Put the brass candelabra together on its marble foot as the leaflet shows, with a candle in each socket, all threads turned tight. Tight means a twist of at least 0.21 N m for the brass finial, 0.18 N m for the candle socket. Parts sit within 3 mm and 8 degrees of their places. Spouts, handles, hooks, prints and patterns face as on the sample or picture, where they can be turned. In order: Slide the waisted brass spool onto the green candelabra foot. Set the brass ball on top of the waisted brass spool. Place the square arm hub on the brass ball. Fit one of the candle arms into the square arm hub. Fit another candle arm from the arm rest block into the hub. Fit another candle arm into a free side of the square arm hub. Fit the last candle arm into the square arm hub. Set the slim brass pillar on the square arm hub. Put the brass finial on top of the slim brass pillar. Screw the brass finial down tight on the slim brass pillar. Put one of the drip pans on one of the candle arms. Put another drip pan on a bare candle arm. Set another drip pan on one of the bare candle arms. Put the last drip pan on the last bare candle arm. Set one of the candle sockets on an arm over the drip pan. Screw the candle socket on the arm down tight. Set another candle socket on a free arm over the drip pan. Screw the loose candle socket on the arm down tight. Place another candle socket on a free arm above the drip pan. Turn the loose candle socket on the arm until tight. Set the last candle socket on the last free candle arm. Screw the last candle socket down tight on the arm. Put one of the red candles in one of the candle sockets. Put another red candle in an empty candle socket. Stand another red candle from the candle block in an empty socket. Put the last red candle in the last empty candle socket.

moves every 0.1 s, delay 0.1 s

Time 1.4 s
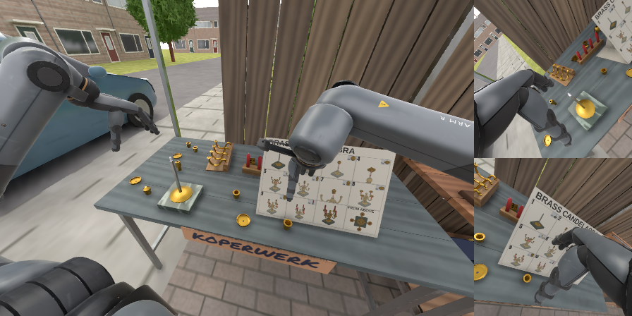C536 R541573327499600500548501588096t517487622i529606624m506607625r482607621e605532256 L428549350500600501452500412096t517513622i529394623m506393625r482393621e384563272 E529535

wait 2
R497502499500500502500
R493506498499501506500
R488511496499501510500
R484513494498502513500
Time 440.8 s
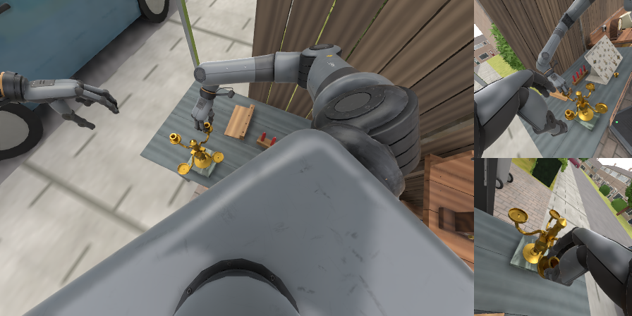C569 R467650349501600496431498428020t516528624i525564625m506566625r487541558e555568340 L402590320530595491420520443067t517495624i527412625m506412625r487459567e379536229 E465569

R501501501501544499500
R501501500501540499500e525503489
R501501500501539499500e523519481
R501501500501539498500 L501500501
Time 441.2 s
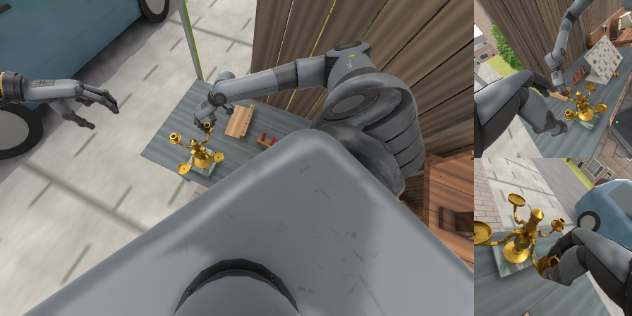C569 R467650349501600495401501486020t517528623i525564625m506566625r487542557e569566337 L402590320530595491420520443067t517495624i527412625m506412625r487459567e380536229 E465569

R500501499501542498500
R499501499502549498500
R499500500502553498500
R500500501502554498500
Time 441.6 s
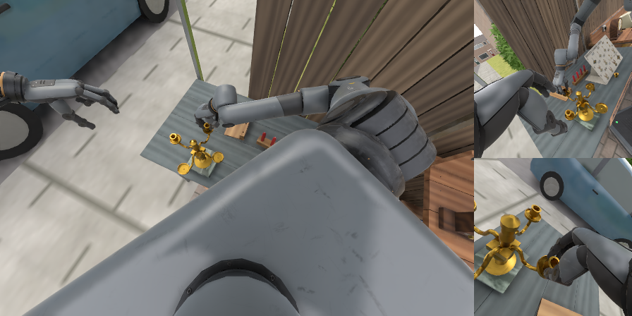C569 R467650349501600494412504547020t517528623i525564625m506566625r487542557e574581324 L402590320530595491420520443067t517495624i527412625m506412625r487459567e379536229 E465569

R500500501502551498500 L499500500
R499500501502545498500
R499500500501532498500e473519487
R500500500501515499500
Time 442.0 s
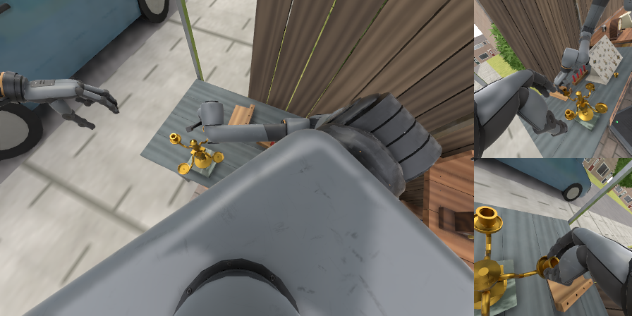C569 R467650350500600495467505594020t517528624i525564625m506565625r487542557e565599311 L402590320530595491420520443067t517495624i527412625m506412625r487459567e380536229 E465569

hold
R501500500500500499500
hold
hold
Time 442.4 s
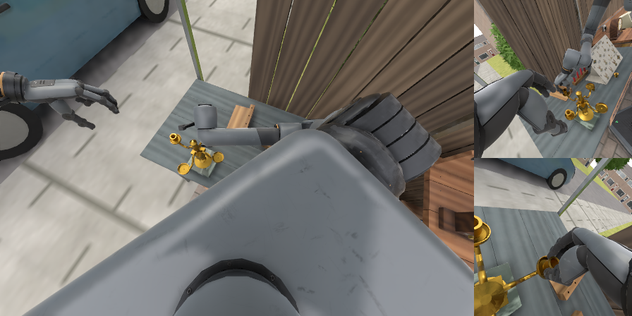C569 R467650349500600495480505598020t517528624i525564625m506565625r487542557e561601310 L402590320530595491420520443067t517495624i527412625m506412625r487459567e379536229 E465569

hold
R500500500500498500500t501506499i500497499m500497499
R501500500500494500500t501500500i500500501m500499500
R501500500500484501500t500499500i500501500m500501500
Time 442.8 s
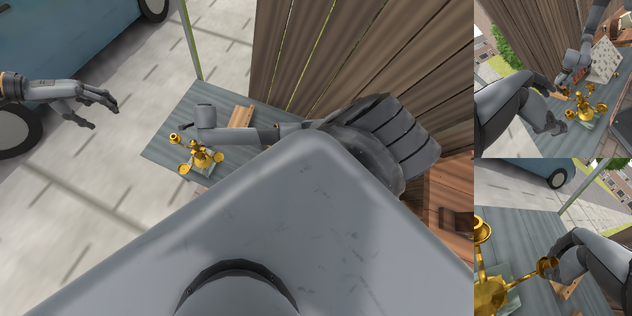C569 R467650349501600495479505598020t517528624i525564625m506566625r487542557e561600310 L402590320530595491420520443067t517495624i527412625m506412625r487459567e380536229 E465569

R501501500499472501500t500499500i500501500m500502500
R501501499499460501500t499498500i500502499m500503500
R501500500499452502500t499497500i500503500m500503500e527463527
R501499500499448502500t500495500i501506500m500505500r500499504
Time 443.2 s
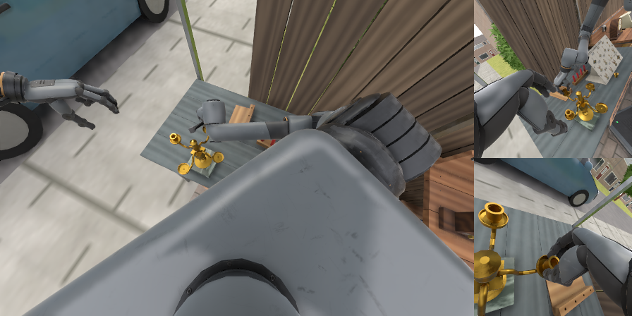C569 R467650349502600495444505583025t517526624i525566625m506568625r487542557e569594315 L402590320530595491420520443067t517495624i527412625m506412625r487459567e380536229 E465569

R501499500499447502500r500498506
R500499500499452503500t500498500m500502500r500498506
R500499502499458503500i500501500r500499506
R501499502499461502500
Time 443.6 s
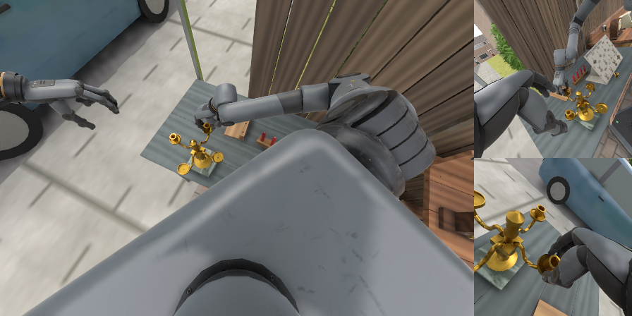C569 R467650349502600496403503522034t517522624i526572625m506572625r487540562e574575329 L402590320530595491420520443067t517495624i527412625m506412625r487459567e379536229 E465569

R501499502499461502500
R500499501499460501500
R499499499499457501500r500500501
R498499499499453502500
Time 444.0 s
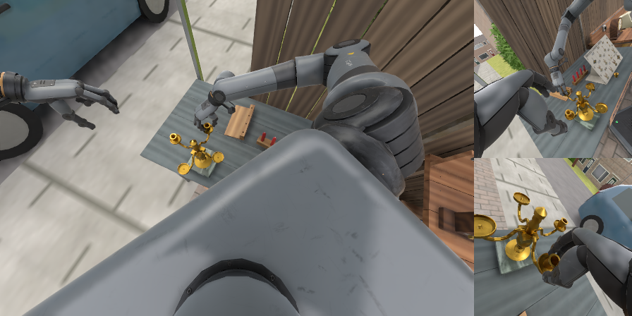C569 R468650350502600497406501465034t517522624i526572625m506572625r487540566e565564338 L402590320530595491420520443067t517495624i527412625m506412625r487459567e379536229 E465569

R498499499498449502500
R498499499498447502500
R498499499499446502500
R499499499499446501500
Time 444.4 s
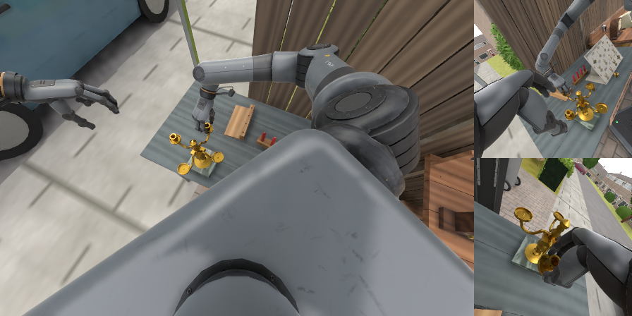C569 R467650350500600497453497412034t517522624i526572625m506572625r487540567e549568341 L402590320530595491420520443067t517495624i527412625m506412625r487459567e379536229 E465569

R499499500499446501500e448498498
R498499500499446501500
R498499499500446501500
R498499499500447501500
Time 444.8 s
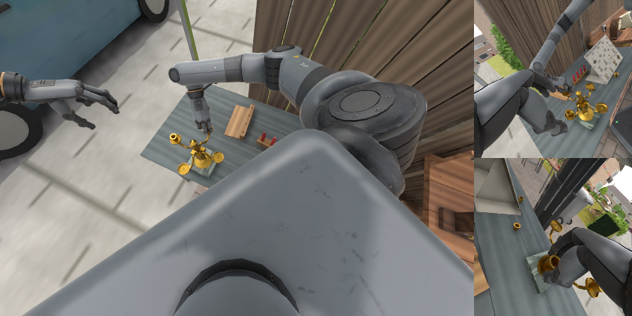C569 R467650350499600495529495405034t517522624i526572625m506572625r487540567e529569340 L402590320530595491420520443067t517495624i527412625m506412625r487459567e380536229 E465569

R499499500500453501500e478494497
R499499499500461500500
R500499500500477500500
hold
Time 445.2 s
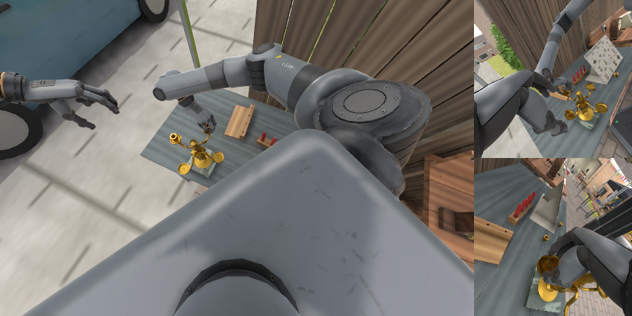C569 R467650350500600494583497445034t517522624i526572625m506572625r487540567e519567339 L402590320530595491420520443067t517495624i527412625m506412625r487459567e380536229 E465569

hold
hold
Rt500506500i499494500m500494500
R500500499
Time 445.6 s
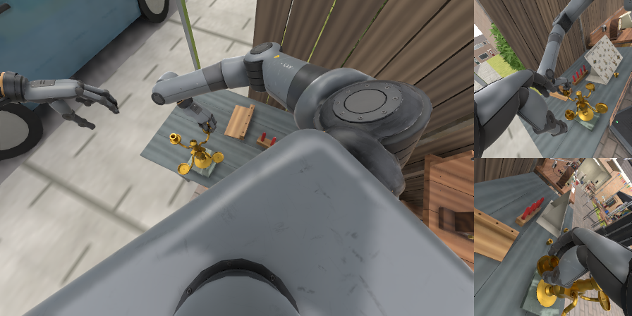C569 R467650350501600494587497451034t517522624i526572625m506572625r487540567e519567338 L402590320530595491420520443067t517495624i527412625m506412625r487459567e379536229 E465569

Rt500506500i499494500m500494500
Rt500505500i499493500m500494500
Rt500499500i500496500m500497500
Rt501504499i500497499m500498499
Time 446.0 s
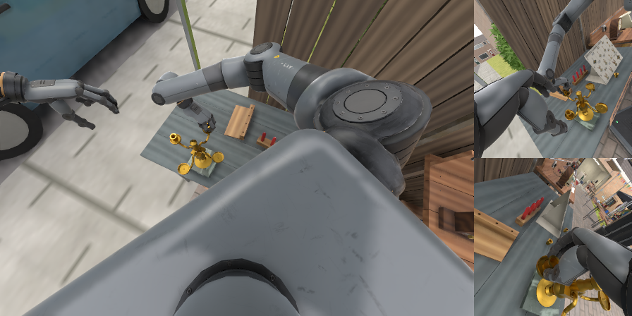C569 R467650350501600494587497451022t517527624i525566625m506566625r487540567e519567338 L402590320530595491420520443067t517495624i527412625m506412625r487459567e380536229 E465569

Rt501509497i500497498m500497498r500500498
Rt501513496i500496498m500496497r500500497
R500500500501508500500t501511497m500496498
R501500500501523500500t501511498i500494499m500495498r500500497
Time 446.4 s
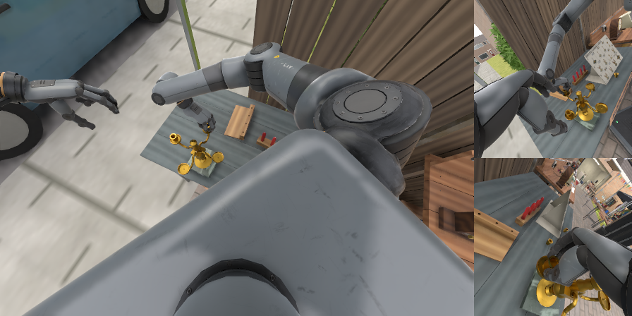C569 R467650350501600494587497450021t517528623i525565625m506565625r487540565e519567338 L402590320530595491420520443067t517495624i527412625m506412625r487459567e380536229 E465569

R502500500500538500500r500500497
R502500500500548499500r500500497e522504504
R502500500500552499500
R502500500500553499500t502511497r500500497e540501506
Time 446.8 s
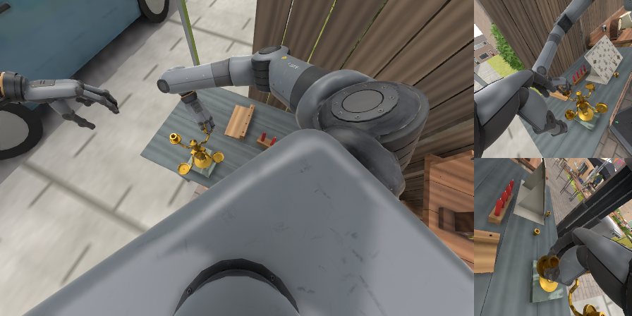C569 R467650350500600496552496415020t516528624i525565625m506565624r487540561e525568339 L402590320530595491420520443067t517495624i527412625m506412625r487459567e380536229 E465569

R502500500500554499500
R502500500501555499500
R502500500501555499500r500501498e553497499
R502500500500554499500
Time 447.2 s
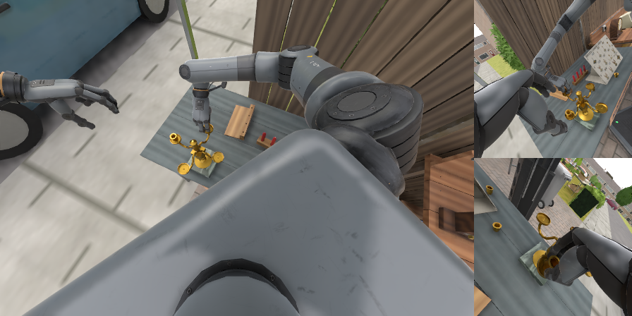C569 R467650350499600497475497403020t516528623i525565625m506565624r487540559e543569341 L402590320530595491420520443067t517495624i527412625m506412625r487459567e380536229 E465569

R502500500500552499500
R501500501500549499500t503510497r500502499
R501500501501546499500
R501500501501542499500
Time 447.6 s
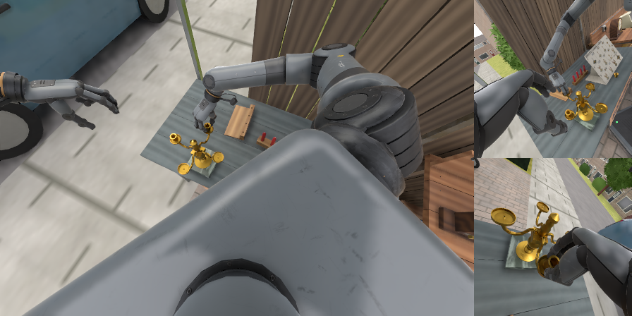C569 R467650349501600497415499448020t516529623i525565625m506565624r487541557e562566339 L402590320530595491420520443067t517495624i527412625m506412625r487459567e380536229 E465569

R501500500500539499500e525509485
R500500499500538500500
R500500499501539499500
R499500499501543499500
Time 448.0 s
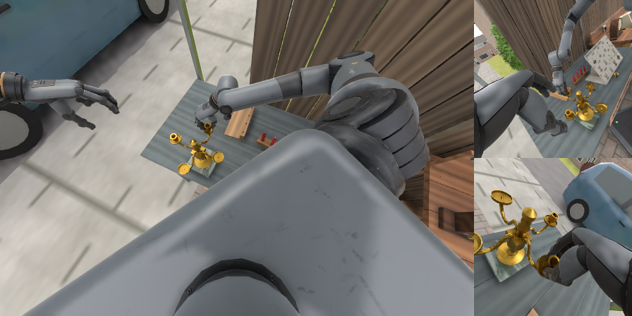C569 R468650349501600495400501505020t518529623i525565625m506565624r486543556e573570333 L402590320530595491420520443067t517495624i527412625m506412625r487459567e380536229 E465569

R499499499501550499500
R499499500501554498500
R498499500501554498500
R498499501501549498500
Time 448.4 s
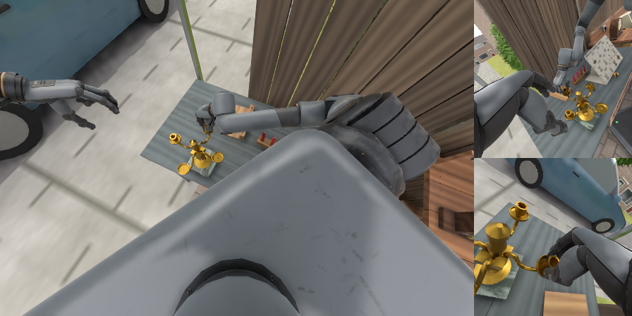C569 R467650349500600494427504569020t517528623i525565625m506564624r486543556e573589318 L402590320530595491420520443067t517495624i527412625m506412625r487459567e379536229 E465569

R499499501501542498500t500511498m500496499
R499499500501527499500e478516490
R500499500501511499500
hold
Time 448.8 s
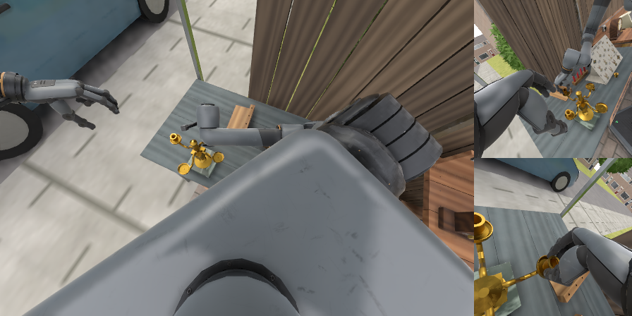C569 R467650349499600495479505598020t516528624i525565625m506565625r486543556e562601309 L402590320530595491420520443067t517495624i527412625m506412625r487459567e380536229 E465569

hold
R500499500500498500500t502510498
R500499500500494500500t501504499i500498499m500498499
R500500500500483500500t500499500i500501500m500501500
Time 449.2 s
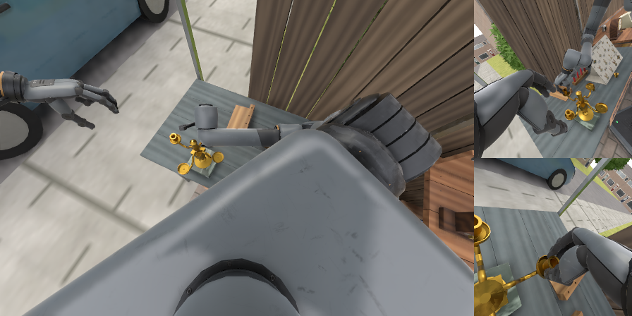C569 R467650349499600495479504598020t516528624i525565625m506565625r486543556e562601309 L402590320530595491420520443067t517495624i527412625m506412625r487459567e380536229 E465569

R501500500500472501500i500501500
R502500499500460501500t499498500i500502500m500502500
R502501499500451501500t499498500i500502500m500503500e528462528
R501501499500447502500t500496500i500504500m500505500
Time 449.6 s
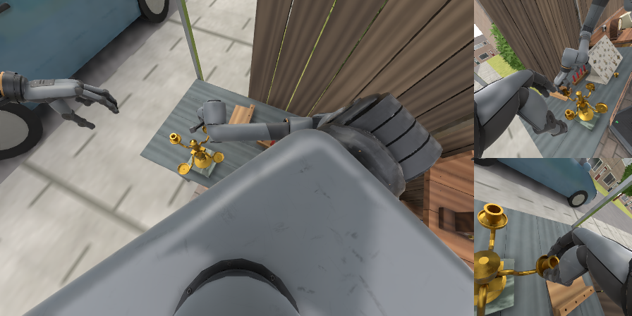C569 R467650349501600496444504583024t516526624i525567625m506566625r486543556e570595314 L402590320530595491420520443067t517495624i527412625m506412625r487459567e380536229 E465569

R501500499499447502500t500495500i501506500m500506500r500499505
R501499500499452502500t501497500i500504500m500504500r500497506
R501498502500458502500i500501500m500501500r500498507
R501500502500461502500r500499505
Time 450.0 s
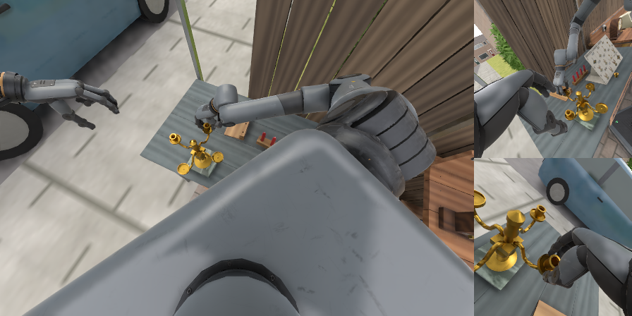C569 R467650349501600497402502522034t516522624i526573625m506572625r487541560e574575329 L402590320530595491420520443067t517495624i527412625m506412625r487459567e379536229 E465569

R501500502499462501500r500500504
R501499501499461501500
R500499499499457501500
R499499499499453502500r500500501
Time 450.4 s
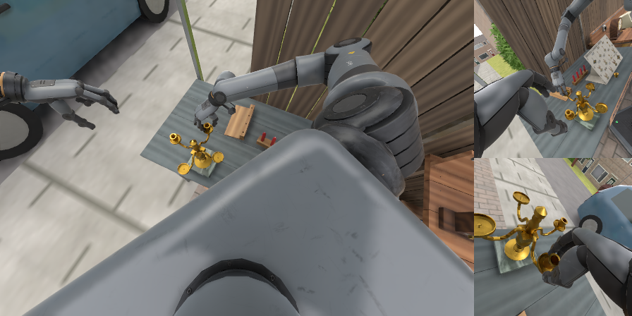C569 R468651350501600498406500466034t517522624i526572625m506572625r487540566e566564338 L402590320530595491420520443067t517495624i527412625m506412625r487459567e379536229 E465569

R499499499499449502500
R499499499499447502500
R498499499499446501500
R498499499500446501500
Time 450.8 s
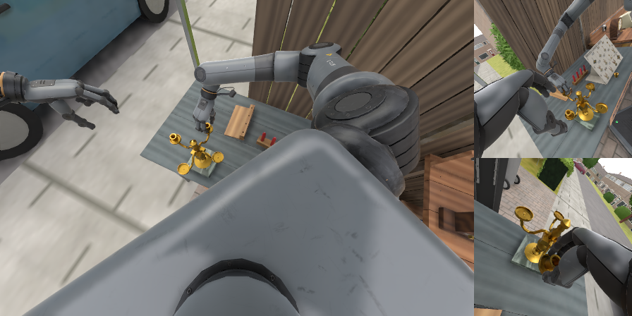C569 R468650350498600497452497412034t517522624i526572625m506572625r487540567e550568341 L402590320530595491420520443067t517495624i527412625m506412625r487459567e379536229 E465569

R499499499500446501500e450498499
R499500499500446501500
R499499500500446501500
R499499499500447501500
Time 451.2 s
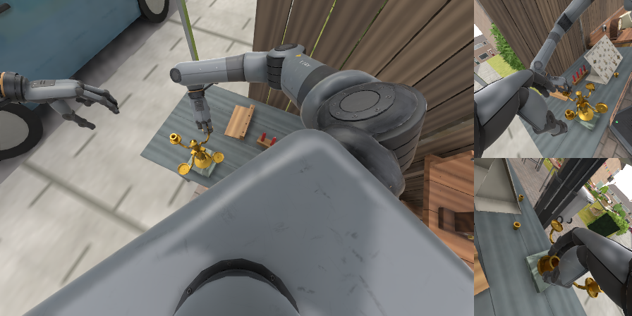C569 R467651350498600496529497404034t517522624i526572625m506572625r487540567e530568340 L402590320530595491420520443067t517495624i527412625m506412625r487459567e380536229 E465569

R499499499501452500500e478494497
R499500499501461500500
R500500500500477500500
R500500499500492500500
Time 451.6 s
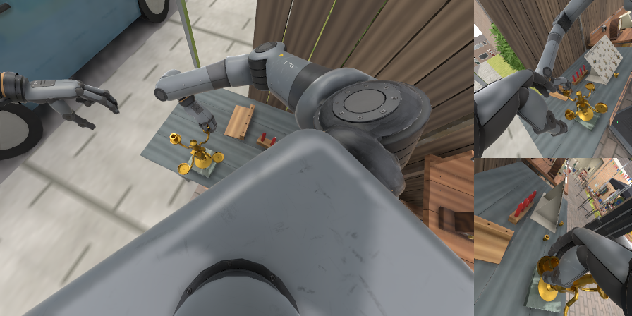C569 R467650350499600495583498445034t517522624i526572625m506572625r487540567e521566339 L402590320530595491420520443067t517495624i527412625m506412625r487459567e380536229 E465569

R500500500
hold
hold
hold
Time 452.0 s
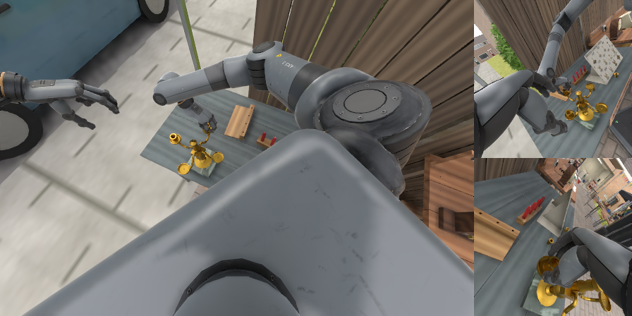C569 R467650350499600495587499451034t517522624i526572625m506572625r487540567e520566339 L402590320530595491420520443067t517495624i527412625m506412625r487459567e379536229 E465569

Rt500506500i499493500m500495500
hold
Rt500506500i499493500m500495500
Rt500505500i499492500m500494500
Rt500500499i500497500
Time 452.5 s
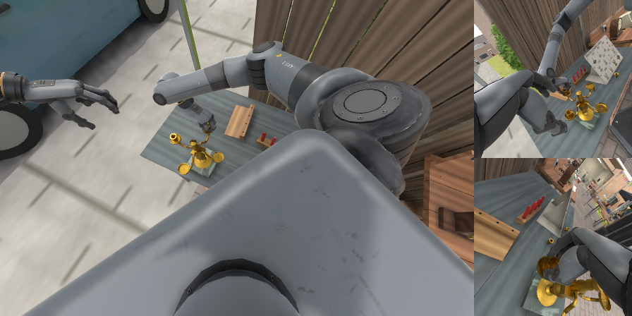C569 R467650350499600495587499451023t517527624i525565625m506567625r487540567e520566339 L402590320530595491420520443067t517495624i527412625m506412625r487459567e380536229 E465569

Rt500502499i500496499m500499499
Rt501508498i500496498m500499499r500500499
Rt501513497i500494498m500498498r500500497
Rt501514497m500496498
Rt501512497i499493498r500500497
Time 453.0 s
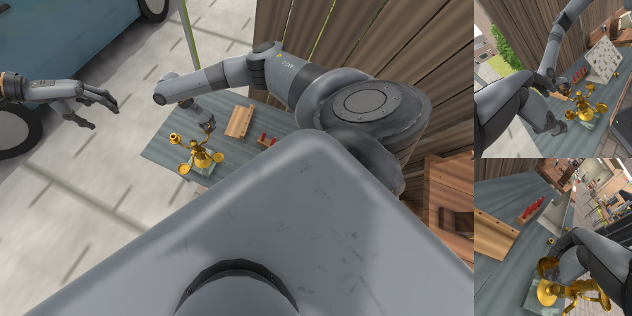C569 R467650350499600495587498451021t516527624i525563625m506565625r487540566e520566339 L402590320530595491420520443067t517495624i527412625m506412625r487459567e380536229 E465569

R501500500500508500500r500500497
R501500500500523499500r500500497
R501500500500538499500
R501500499501547499500t502511498r500500497e521503504
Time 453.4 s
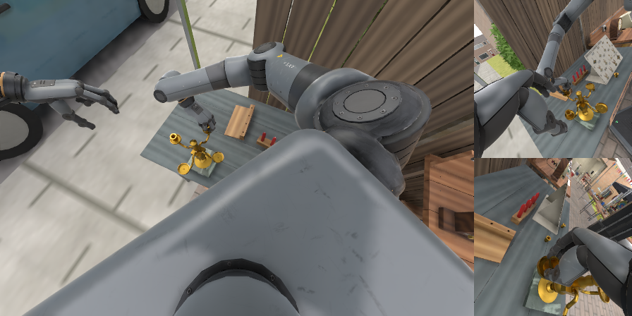C569 R467650350499600495578498438020t516528623i525563625m506565624r487540562e521567339 L402590320530595491420520443067t517495624i527412625m506412625r487459567e380536229 E465569

R501500499501552499500
R501499500500554499500
R501500500500554499500t503512497r500501498e543501504
R501500500500554499500
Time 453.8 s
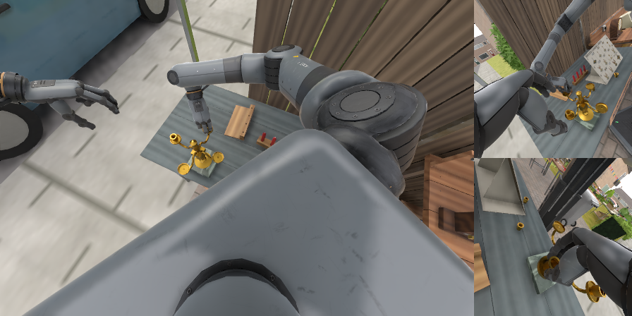C569 R467650349499600497516498401020t516528624i525563625m506565624r487540559e533569340 L402590320530595491420520443067t517495624i527412625m506412625r487459567e380536229 E465569

R501500500500554499500
R502500500500554499500t503511497m500495499r500501499e551494497
R502500500500552499500
R502500501501549499500
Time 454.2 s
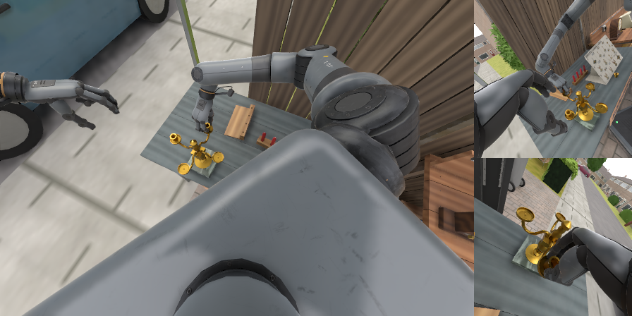C569 R467650349500600498440498420020t516528624i525564625m506566624r487541557e553568340 L402590320530595491420520443067t517495624i527412625m506412625r487459567e380536229 E465569

R501500501501546499500
R501500501501542500500e529498490
R501499500501540500500e527513483
R501499500500539500500
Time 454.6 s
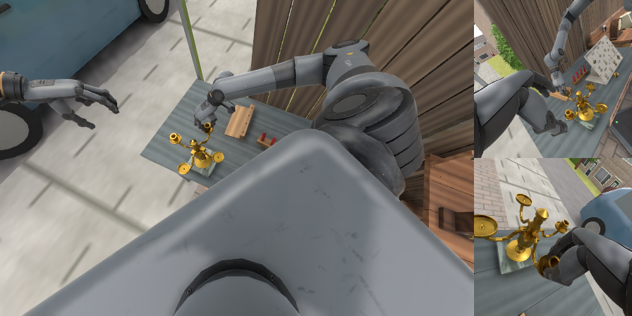C569 R468650349501600497403501476020t517528623i525565625m506565625r487542557e568565338 L402590321530595491420520443067t517495624i527412625m506412625r487459567e380536229 E465569

R500500500501539500500
R499500499501544499500
R499500500501550499500
R499499500501554499500
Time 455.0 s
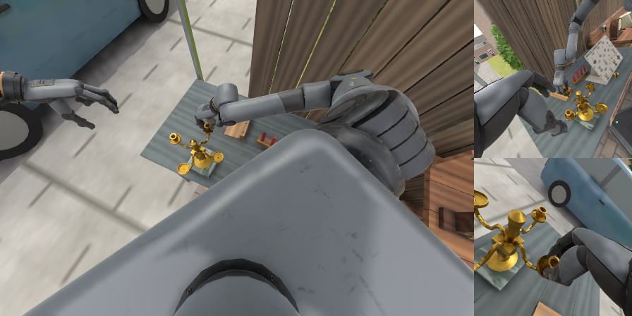C569 R467650349501600496407502536020t518528623i525564625m506565625r487542557e575578326 L402590320530595491420520443067t517495624i527412625m506412625r487459567e379536229 E465569

R499499500501554499500
R499499501500549499500
R499500501500542499500
R499500500501526499500t500511498r500501500
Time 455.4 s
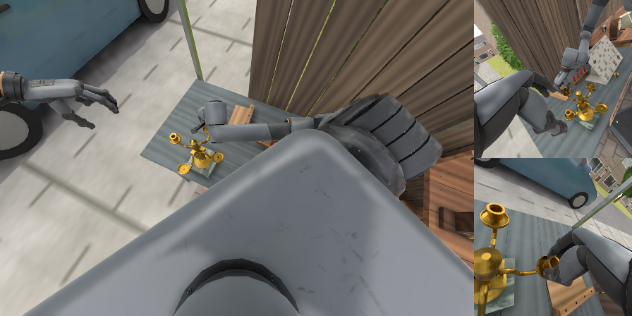C569 R467650349499600496458504590020t518527624i525564625m506564625r487542557e567598311 L402590320530595491420520443067t517495624i527412625m506412625r487459567e380536229 E465569

R500499500501510499500
R500499500500502499500
hold
hold
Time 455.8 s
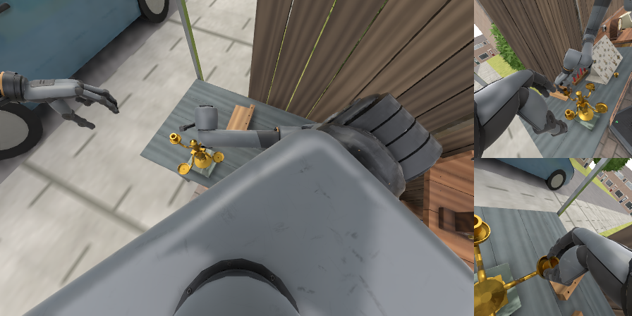C569 R467650349500600496480504598020t516527624i525563625m506565625r486543557e561602307 L402590320530595491420520443067t517495624i527412625m506412625r487459567e380536229 E465569

R500500500500498500500t501510497i500494498m500497498
R500500500500494500500t501504499i500498499m500499499
R501500500500482501500t500499500i500501500m500501500e516488510
R501500500500470501500t500499500i500501500
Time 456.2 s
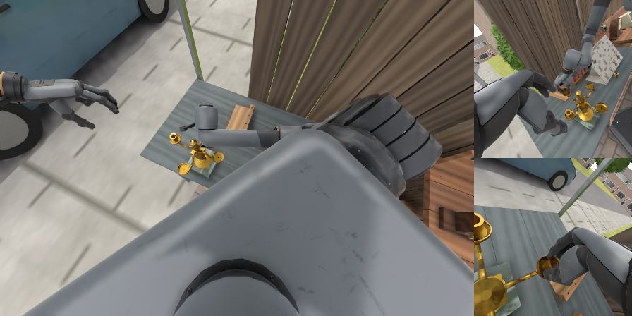C569 R467650349500600496477504597021t516527624i525564625m506565624r486543557e562602308 L402590320530595491420520443067t517495624i527412625m506412625r487459567e380536229 E465569

R501500499500458501500t499498500i500501500m500502500
R501500499499449501500t499498500i500502500m500503500e528460531
R501500499499445501500t500496500i500505500m500505500
R501500500499445502500t500496500i501508499m500505500r500498504
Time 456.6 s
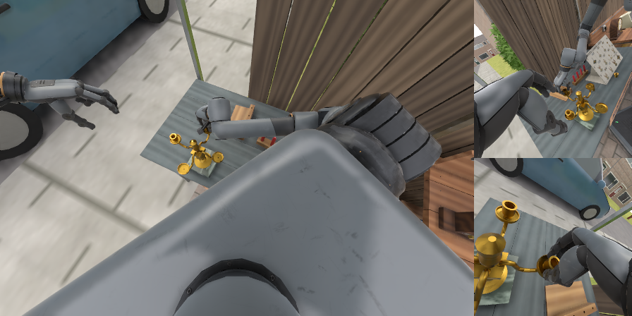C569 R467650349501600497427503569026t516525624i525567625m506567624r486543557e572590317 L402590320530595491420520443067t517495624i527412625m506412625r487459567e379536229 E465569

R501500500499451502500i501506499r500497506
R501499502500458502500t500499500i500502500r500498507
R501499502500461501500r500499506
R501499502499461501500r500500504
